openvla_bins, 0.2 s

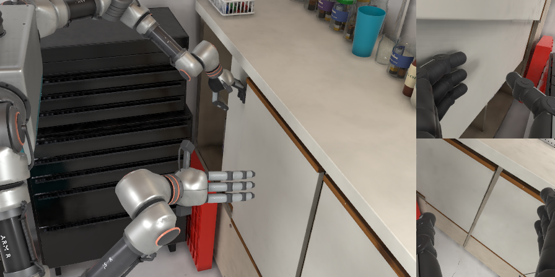R 28 94 1141, 66 -4 75, 75 6 -66, 126, tips 0 -75 145, 23 74 147, 0 74 147, -23 74 147. L 93 -134 1895, 45 64 63, -84 54 5, 50, tips 0 36 145, 23 -32 147, 0 -32 147, -23 -31 147. Base. Camera 1930, 6 -82 -57

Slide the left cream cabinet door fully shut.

128 128 128 128 128 128 255 128 128 128 128 128 128 128 128 128 128 128 128 121 117 142 140 124 135 116 128 128 128 128 127 128 128 127 127 128 127 128 128 128 128
